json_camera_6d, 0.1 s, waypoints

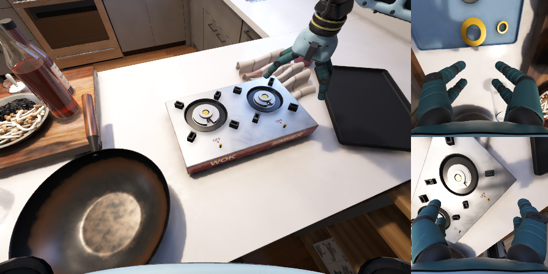R 238 -147 497, -2 55 84, 85 45 -28, 112, tips 19 -72 127, 19 72 128, -19 73 128, -19 -72 128. L -699 210 300, 0 57 82, -29 -78 55, 50, tips 18 34 132, 19 -31 132, -19 -32 132, -19 32 132. Base. Head 0 55. Camera 524, 0 -57 -82
{"right": {"position": [0.238, -0.147, 0.497], "rotation": [0.533, -0.703, 0.471, 0.846, 0.455, -0.278], "gripper": 0.112, "thumb": [0.019, -0.072, 0.127], "index": [0.019, 0.072, 0.128], "middle": [-0.019, 0.073, 0.128], "ring": [-0.019, -0.072, 0.128]}, "left": {"position": [-0.699, 0.210, 0.300], "rotation": [-0.956, 0.242, -0.164, -0.292, -0.783, 0.549], "gripper": 0.050, "thumb": [0.018, 0.034, 0.132], "index": [0.019, -0.031, 0.132], "middle": [-0.019, -0.032, 0.132], "ring": [-0.019, 0.032, 0.132]}, "base": [0.000, 0.000, 0.000], "head": [0.001, 0.960]}

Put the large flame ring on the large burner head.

{"right": {"position": [0.238, -0.148, 0.497], "rotation": [0.533, -0.703, 0.471, 0.846, 0.455, -0.278], "gripper": 0.112, "thumb": [0.019, -0.072, 0.127], "index": [0.019, 0.072, 0.128], "middle": [-0.019, 0.073, 0.128], "ring": [-0.019, -0.073, 0.127]}, "left": {"position": [-0.743, 0.263, 0.329], "rotation": [-0.957, 0.241, -0.163, -0.291, -0.783, 0.550], "gripper": 0.084, "thumb": [0.018, 0.050, 0.131], "index": [0.019, -0.050, 0.131], "middle": [-0.019, -0.050, 0.131], "ring": [-0.019, 0.050, 0.131]}, "base": [0.000, 0.000, -0.001], "head": [0.009, 0.957]}
